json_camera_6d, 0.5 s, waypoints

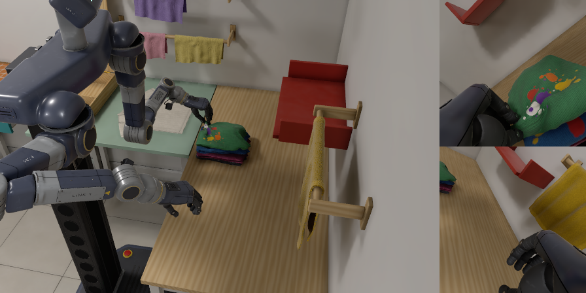R -103 175 1143, 12 71 70, 86 -43 29, 30, tips 15 24 124, 21 69 125, 4 69 125, -13 70 122, -28 72 109. L -55 -110 1815, 38 75 55, -91 19 36, 0, tips 15 -38 125, 21 -53 126, 2 -46 125, -13 -47 121, -27 -49 109. Base. Camera 1982, 0 -77 -64
{"right": {"position": [-0.103, 0.175, 1.143], "rotation": [-0.502, -0.560, 0.659, 0.856, -0.430, 0.286], "gripper": 0.030, "thumb": [0.015, 0.024, 0.124], "index": [0.021, 0.069, 0.125], "middle": [0.004, 0.069, 0.125], "ring": [-0.013, 0.070, 0.122], "little": [-0.028, 0.072, 0.109]}, "left": {"position": [-0.055, -0.110, 1.815], "rotation": [-0.167, 0.638, -0.752, -0.912, 0.191, 0.364], "gripper": 0.000, "thumb": [0.015, -0.038, 0.125], "index": [0.021, -0.053, 0.126], "middle": [0.002, -0.046, 0.125], "ring": [-0.013, -0.047, 0.121], "little": [-0.027, -0.049, 0.109]}, "base": [0.000, 0.000, 0.000]}

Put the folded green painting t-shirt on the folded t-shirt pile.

{"right": {"position": [-0.103, 0.174, 1.144], "rotation": [-0.502, -0.560, 0.659, 0.856, -0.431, 0.286], "gripper": 0.030, "thumb": [0.015, 0.025, 0.124], "index": [0.021, 0.069, 0.126], "middle": [0.004, 0.070, 0.125], "ring": [-0.013, 0.070, 0.122], "little": [-0.028, 0.072, 0.109]}, "left": {"position": [-0.061, -0.108, 1.821], "rotation": [-0.166, 0.638, -0.752, -0.871, 0.263, 0.415], "gripper": 0.000, "thumb": [0.020, -0.074, 0.106], "index": [0.019, -0.031, 0.116], "middle": [0.005, -0.037, 0.120], "ring": [-0.013, -0.048, 0.122], "little": [-0.027, -0.049, 0.109]}, "base": [0.000, 0.000, 0.000]}
